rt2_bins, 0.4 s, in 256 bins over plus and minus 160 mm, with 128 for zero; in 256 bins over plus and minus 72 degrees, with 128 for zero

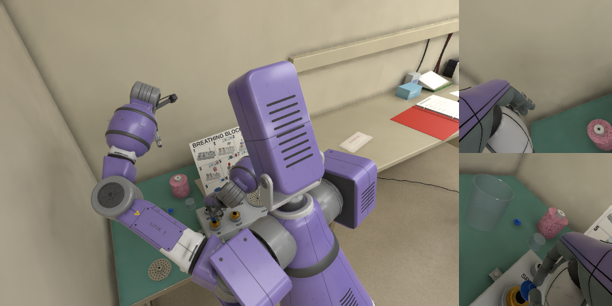R 391 21 109, 0 -1 -100, 100 0 0, 1, tips 18 34 107, 19 55 108, 7 45 63, -10 43 56. L 597 103 425, 0 0 -100, -100 0 0, 96, tips 15 12 123, 21 -106 124, 4 -106 125, -13 -107 122. Base. Camera -171 349 910, 63 -48 -61, -64 -76 -7

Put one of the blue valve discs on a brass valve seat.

0 128 127 114 126 123 128 255 128 128 128 128 128 128 128 128 128 128 128 128 128 128 128 128 128 128 0 128 128 128 128 128 128 128 128 128 128 128 128 128 128 128
